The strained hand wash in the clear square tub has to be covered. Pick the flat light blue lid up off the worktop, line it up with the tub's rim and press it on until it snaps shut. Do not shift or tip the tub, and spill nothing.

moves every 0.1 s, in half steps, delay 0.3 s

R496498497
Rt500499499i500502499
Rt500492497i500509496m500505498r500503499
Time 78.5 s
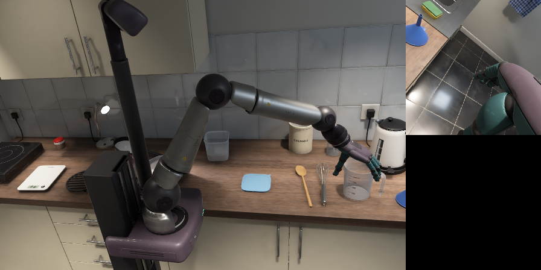C528 R606673480500600500598500479096t515488623i521606624m504606625r487607622l472604602e497587471

Rt498485492i500516491m500513492r500510495l499505497
Rt499480487i500522485m500518487r500516490l499511492
Rt500483487i500515488m500518486r500516488l498518484
Rt500491492i500510490l499513487
Rt501496495i500505494m500506495r500508493
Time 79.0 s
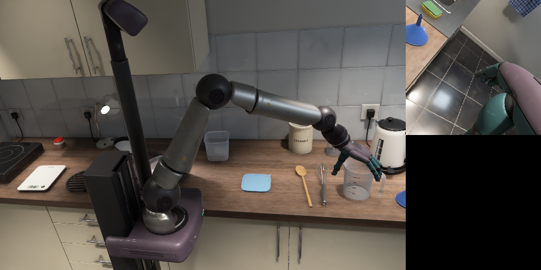C528 R606673480500600500598500479096t514477618i521615620m504615621r487613619l471607601e497587471

Rr500506495l499505494
Rm500501499
Re500502512
Re498504530
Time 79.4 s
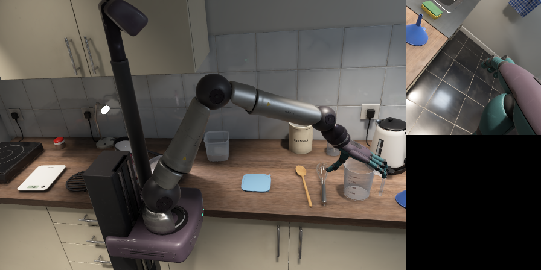C528 R606673480500600500598500479096t515464607i521629608m504630609r487628607l470622587e497587471

Re495508548
Re493510558
Re495514560
Re494516562
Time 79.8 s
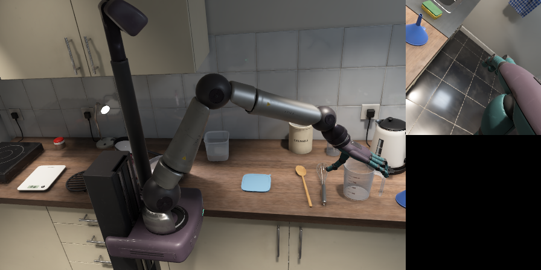C528 R606673480499600500598501479096t515464606i521629607m504630608r487631605l469626583e497587475

R498498498e496520562
Re496522564
Re498526565
Re498530565
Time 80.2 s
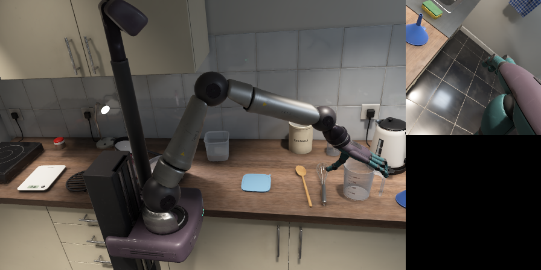C528 R606673480499600500598501479096t515464606i521630607m504630608r487631605l469626583e496589484

Re498534565
R496498497e500540567
Re502544567
Re503550570
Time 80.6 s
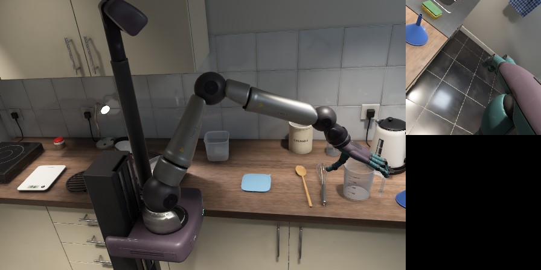C528 R606673480499600500598501479096t515464606i521630607m504630608r487631605l469626583e495594494

Re505558570
R493498505498498498500e501550561
R484504519496492497500e486526542
R470510539495484495500
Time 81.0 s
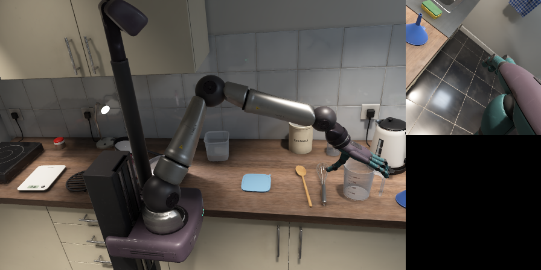C528 R606673480499600500598501479096t515464606i521630607m504630608r487631605l469626583e495601505

R454518559491476492500
R442524573488470490500
R431530587484464489500
R425534596482460488500
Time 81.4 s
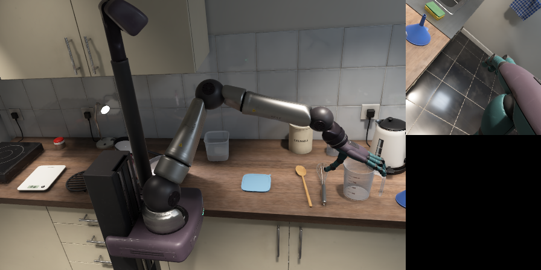C528 R604675484501600498599498484096t515464606i521630607m504630608r487631605l469626583e491603511

R420536599482458488500
R420536601482458488500
R420536601482458486500
R420536603482456486500
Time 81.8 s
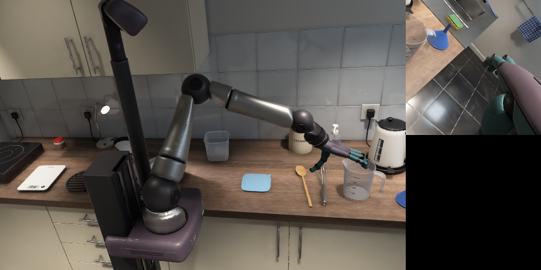C528 R595679496508599492600492502096t515464606i521630607m504630608r487631605l469626583e482599513

R420536603482456486500
R420536601482458488500
R418536601482458488500
R418538601482458488500
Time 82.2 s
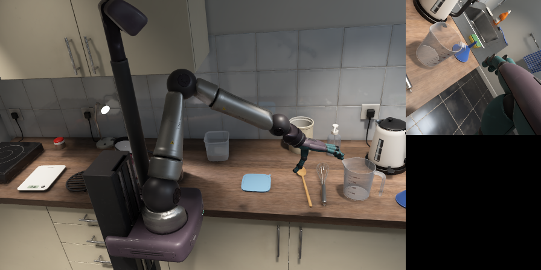C528 R582685514519597484595486529096t515464606i521630607m504630608r487631605l469626583e470592510

R420538601482456486500
R420538599482456486500e485500503
R420540599482456486500e488504508
R421544597482458488500e489512516
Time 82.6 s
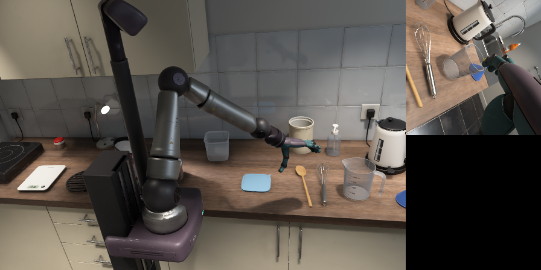C528 R569692530530593479584484552096t515464606i521630607m504630608r487631605l469626583e465590509

R423548595482458488500e491518525
R425552596482458486500
R426558592482456486500
R429566588482456486500
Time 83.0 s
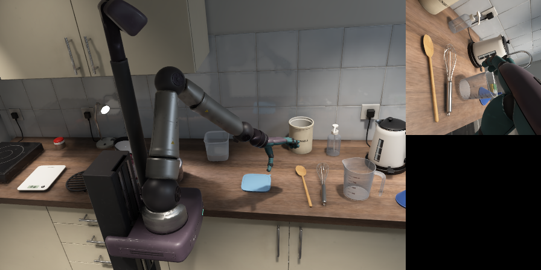C528 R557698546542588479567485572096t515464606i521630607m504630608r487631605l469626583e463591511

R432576583482456488500
R437586576482458488500
R445596567484458489500
R453602554486462489500
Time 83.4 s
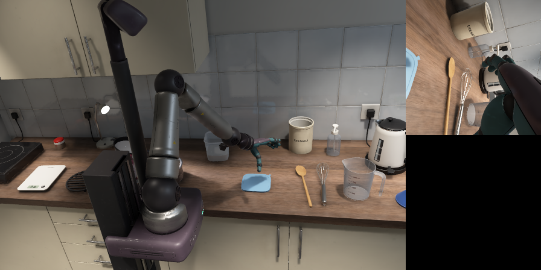C528 R546708562554582481547489588096t515464606i521630607m504630608r487631605l469626583e462597518

R466600538
R477590524
R487572514
R493552505500498500500
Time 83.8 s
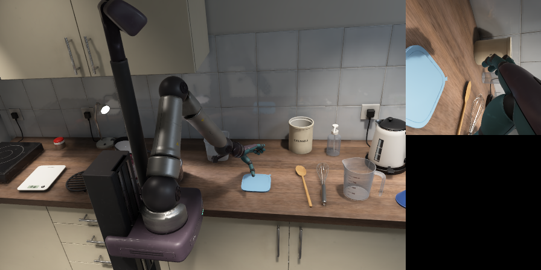C528 R538723573562577486526496596096t515464606i521630607m504630608r487631605l469626583e465607527

hold
hold
hold
R498500498
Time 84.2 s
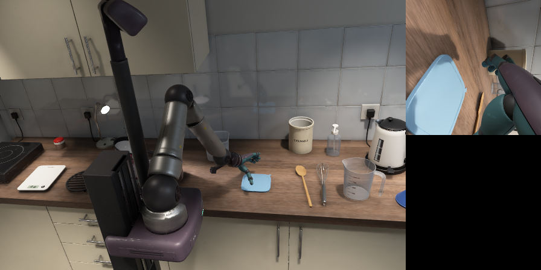C528 R536734575563576488523497597096t515464606i521630607m504630608r487631605l469626583e467615532

hold
hold
hold
hold
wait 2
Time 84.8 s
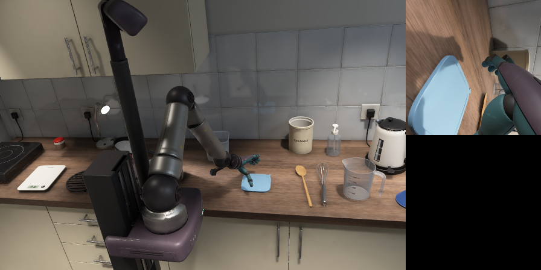C528 R536736575563576488522497597096t515464606i521630607m504630608r487631605l469626583e467615532

R502510498t500501501i500499501r500498502l501498503
R506522499t500504503i500498502m500499501
R508536500t500501501i500499500
R508542501t500504503i500498501m500498501
R504542501t500504503i500498502m500498501
R502538498i500498502
R500528500t500499499i500501499m500501500
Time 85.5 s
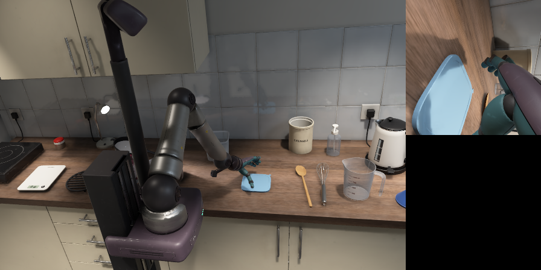C528 R537739575563576488523497597096t515466608i521628608m504629609r487629606l470624585e469620534

R498520498t500496497i500501499m500500501
R498512498
Rt500498499
hold
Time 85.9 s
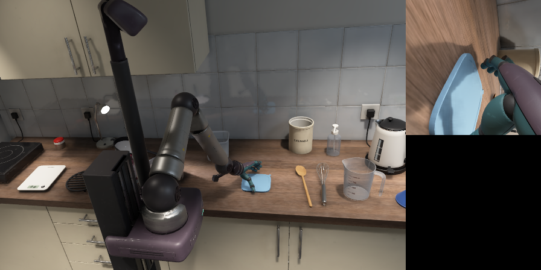C528 R537745576563576488522497597096t515468610i521627609m504629609r487629607l470623585e470624536

Rt500503503i500496504m500494505r500493505l502495506
Rt500510508i500490508m500488509r500487510l502489511
Rt500512509i500489509m500488509r500488509l502489510
Ri500489508m500495504r500495504l501496504
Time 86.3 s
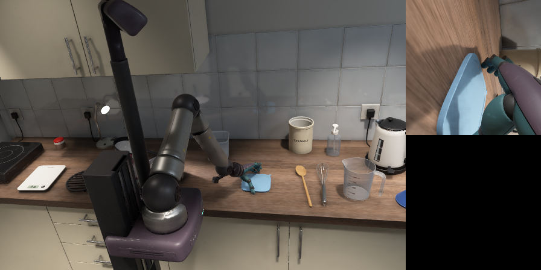C528 R537747576563576488522497597096t515466608i521627609m504628611r487629607l470623586e471625536

Rt502498499i500501498m500495503r500496503l500497503
Rt502498498i500497501m500500499
Rt502502500i501496501m500499499
Ri501495503
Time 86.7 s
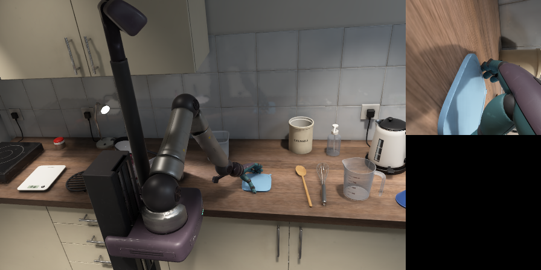C528 R537746576563576488522497597096t513472614i520621616m504617619r487617616l472613596e471625536

Rt501505503i501495503m501498501r500498501l500499501
Rt501504502i500493504m501497502r500497501l500498502
Ri500490505m500496502r500497502l500497502
Rm500496502r500497501
Rt502502501i500491504
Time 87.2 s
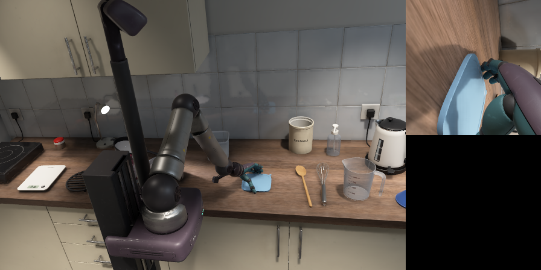C528 R537746576563576488523497597096t514474615i521621615m504616619r488613618l472610598e470625536

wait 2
Re515500497
Re541494485
Re566490474
Re582490464
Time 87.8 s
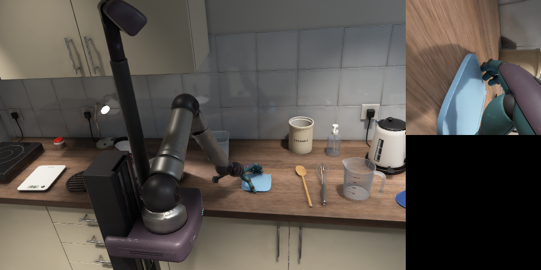C528 R537746576563576488522497597096t514475615i520620615m503614621r488610620l472608600e471624536

Re589494460
Re594498455
Re597504451
Re595512449
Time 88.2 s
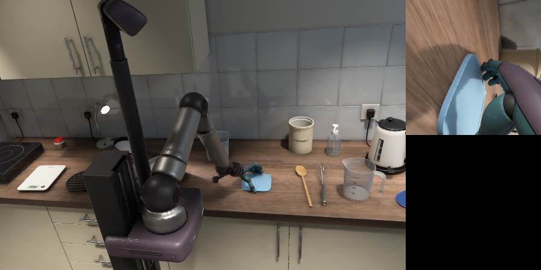C528 R537746576563576488522497597096t513475615i520621615m503614621r488610620l472608600e478623532

R500498498t503501501i500490505m501499501e583512450
R500486498e554500461
R500470498e524482472
R500444498e499458475
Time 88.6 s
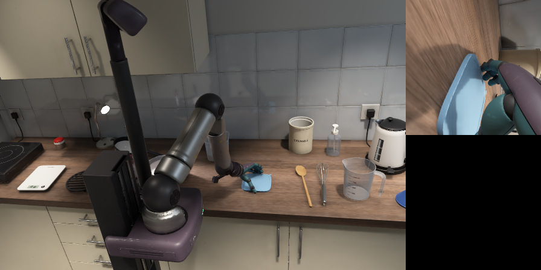C528 R537746576563576488522497597096t513475615i520621615m503614621r488610620l472608600e493622525

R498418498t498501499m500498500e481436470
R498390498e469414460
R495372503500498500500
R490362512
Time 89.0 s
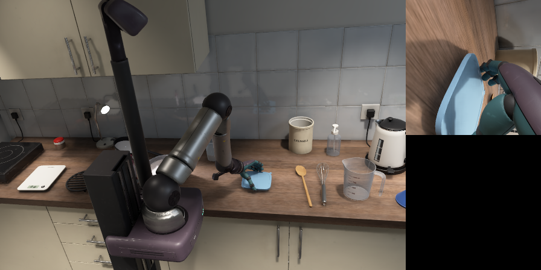C528 R538739576563576488522497597096t517474616i521620616m504612622r488610620l472608600e498617518

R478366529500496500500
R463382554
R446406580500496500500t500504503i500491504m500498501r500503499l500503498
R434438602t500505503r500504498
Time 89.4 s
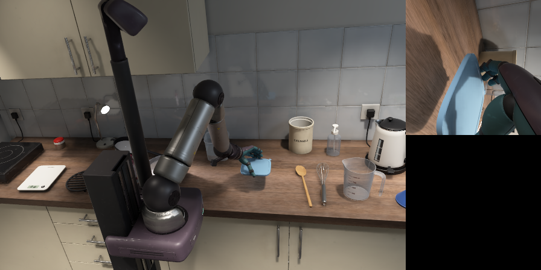C528 R537718578563576489521497598096t515475615i521619616m504612621r488610620l472608600e490602511

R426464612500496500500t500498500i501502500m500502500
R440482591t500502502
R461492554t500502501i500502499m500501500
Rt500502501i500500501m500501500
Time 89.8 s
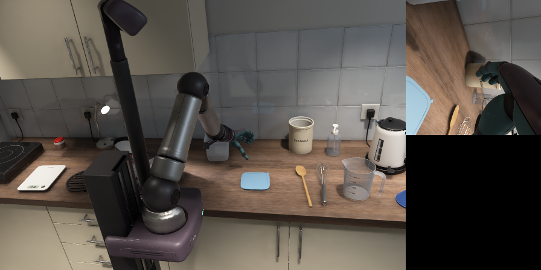C528 R528706592564576490519497598096t515479618i521611620m504611622r488613618l472610598e479598513

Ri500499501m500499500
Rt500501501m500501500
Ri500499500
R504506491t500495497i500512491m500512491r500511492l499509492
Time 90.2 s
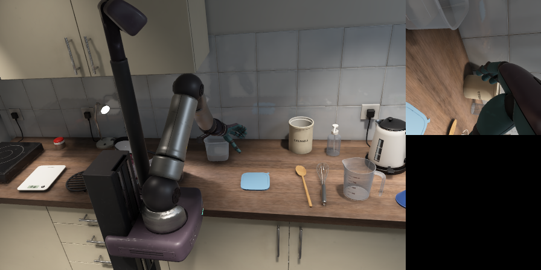C528 R523705599564576490519497598096t515480618i521613621m504613622r488613618l472611598e477600516

R512520478t502485490i500518486m500517486r500516488l498513488
R524540460t500484488m500515488
R535558445t499491492r500508493
R545576433t499496495l499504495
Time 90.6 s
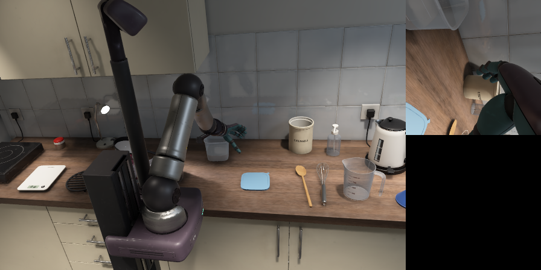C528 R523706598564576491518497598096t515474616i521622614m504623614r487623611l471618591e477600516

R551592424500498500500
R549596426
R541594432
R532582449
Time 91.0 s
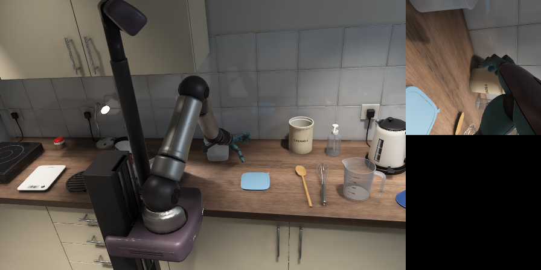C528 R530717589564576491518497598096t515464607i521630607m504630608r487631604l470624585e484604517

R521568465
R510548478
R504528489
R501510494
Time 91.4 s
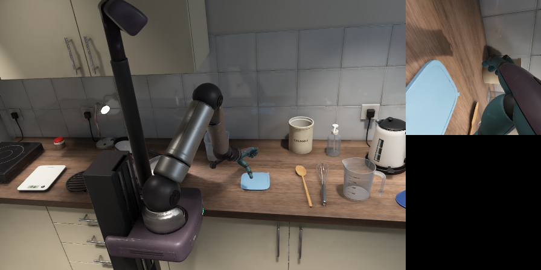C528 R537732580564576491518497598096t515464606i521630607m504630608r487631604l470624585e494612518

hold
hold
hold
R496512499t500502501i500499501m500499500r500498502l500500501
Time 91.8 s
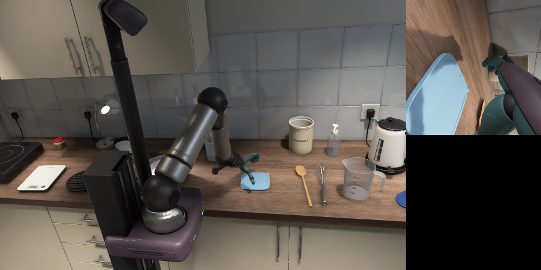C528 R537735579564576491518497598096t515464606i521630607m504630608r487631604l470624585e496614518

R496524499t500505503i500497502m500498501
R496538499500500502500t500501501i500499501m500499501
R496544499t500503502i500498501m500499501e520540512
R496542497t500503503i500498501m500499501
R496538497t500499500i500499500m501500500
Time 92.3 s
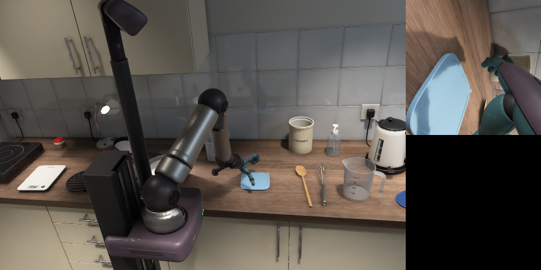C528 R537738579564577491518497598096t515467608i521628608m504629609r487629606l470623585e496617519

R498528498t500501501i500499501m500499500
R498520498t500497498i500501500m500500501
R498510498i500501500
hold
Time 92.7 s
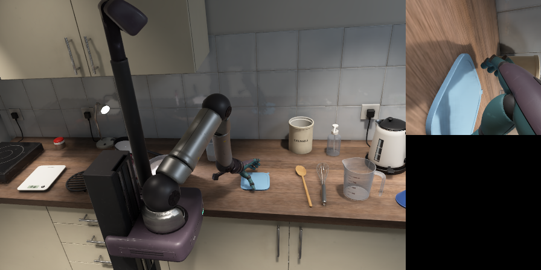C528 R537745579563577491518497598096t515467609i521627609m504628609r488629606l470623585e499623521

hold
Rt500503503i500495505m500493505r500494505l501497504
Rt500510508i500488509m500487509r500488509l502492509
Rt500513509i500487509m500487509r500488509l502491509
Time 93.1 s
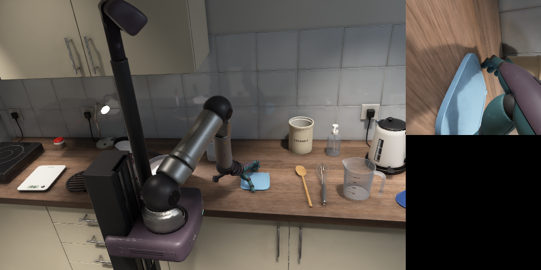C528 R537747579563577491518497598096t515465608i521627609m504628610r488629606l470623585e500624521

Rt501508506i500495503m500498501r500495504
R498502498t502500499i500499499m500505496r500499501
Rt502500499i500499500m500505496
Ri500496502m500500499r500499501l500499501
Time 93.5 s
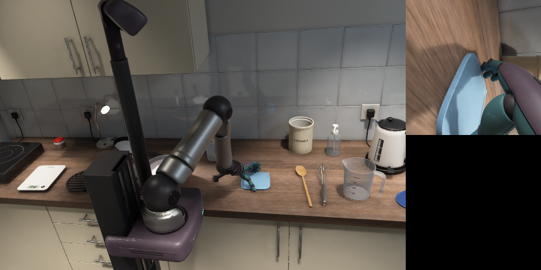C528 R537746579563577491518497598096t513472614i520621615m504617619r488617615l472614595e499624521

Rt502504502m500498501r500498501
Ri501495503
Rt502504503i501494504m500498502r500498501l500498502
Rt502503502i501492504m500497502r500498502
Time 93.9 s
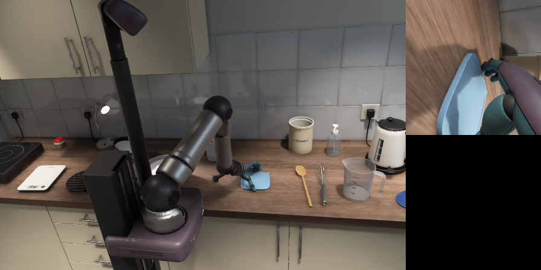C528 R537746579563577491518497598096t513473614i520621615m504620616r488616616l472613596e499624521

Rm500497502r500498502l500497502
Rt502504502i501491505m500497502r500497502
hold
hold
R498492498
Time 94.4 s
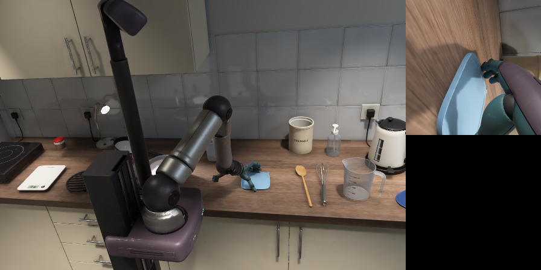C528 R537746579563577491518497598096t513475616i520621615m504616619r488613619l472610598e499624521

R498478498
R498454498
R498428498
R498398498
R498378500t500502500i499490504
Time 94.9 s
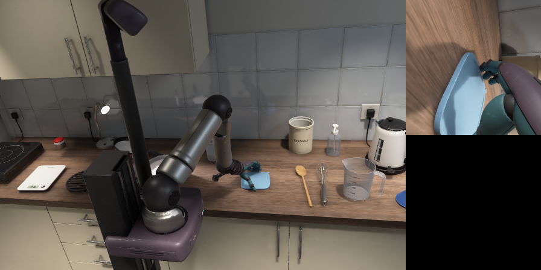C528 R537744579563577491518497598096t515475616i522621616m504615619r488612619l472610598e499621521

R492366509
R482366519500498500500
R468376541
R454396563e424452494
